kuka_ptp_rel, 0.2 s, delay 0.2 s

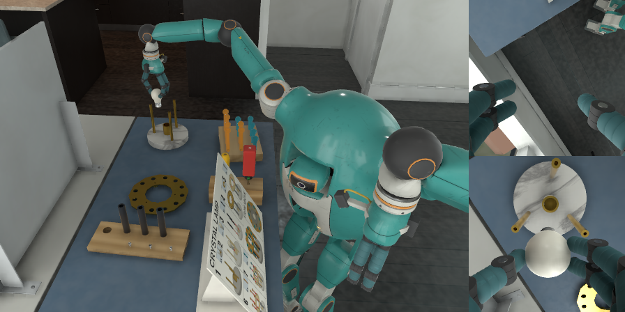R joints 76 126 -81 72 117 -85 -150, 238 -726 243, -1 0 -100, -43 90 0, 37, tips 0 -27 145, 12 27 146, -12 26 146. L joints 127 92 -76 97 -63 115 -125, 399 357 413, 1 0 -100, -96 -28 -1, 60, tips 0 39 145, 12 -38 146, -12 -38 146. Torso joints 456. Base. Camera 829 515 933, -50 -62 -60, -79 62 2

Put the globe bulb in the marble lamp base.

R: PTP_REL {A1 -0.53, A2 0.02, A3 -5.87, A4 2.23, A5 1.89, A6 6.62, A7 -1.32}
R: GRIP(22.5)
L: PTP_REL {A1 0.00, A2 -0.05, A3 0.00, A4 -0.02, A5 -0.01, A6 0.00, A7 0.02}
L: GRIP(60.4)
